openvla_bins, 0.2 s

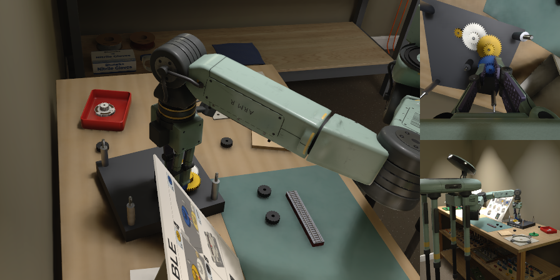R -67 67 895, -7 78 63, 65 52 -56, 16. Base. Camera 703, 7 -77 -63

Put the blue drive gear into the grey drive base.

128 129 129 128 128 128 0 128 128 128
